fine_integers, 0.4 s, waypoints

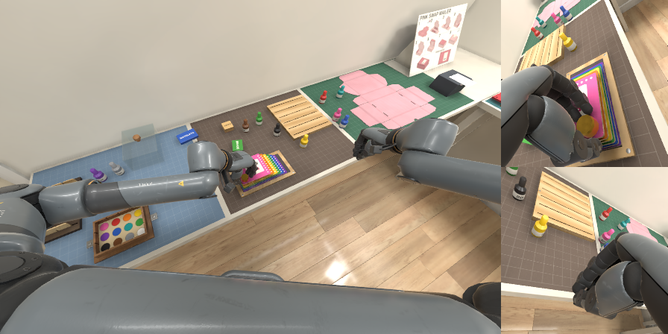R 521 -322 154, 1 1 -100, 100 8 1, 0, tips 16 41 123, 24 52 125, 6 50 124, -13 41 61. L 452 49 83, 1 -2 -100, -72 69 -2, 33, tips 17 -22 123, 26 -71 124, 6 -71 125, -13 -40 66. Base. Head 4 56. Camera 121 5 640, 56 4 -83, 7 -100 0
52098,-32180,15403,21238,23118,181,0,1640,4073,12332,2391,5188,12451,560,4991,12381,-1332,4134,6146,45240,4893,8285,12367,-28846,352,3262,1678,-2221,12336,2575,-7126,12444,560,-7140,12456,-1309,-4005,6640,0,0,0,679,9767

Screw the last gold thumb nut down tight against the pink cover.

52108,-32220,15391,21237,23112,181,0,1743,4463,12235,2388,4970,12391,560,5013,12330,-1330,4178,6086,45323,4787,8381,22681,-22054,368,2159,1678,-2921,12336,2475,-6426,12444,560,-6340,12456,-1315,-4005,6650,-4,1,1,673,9763
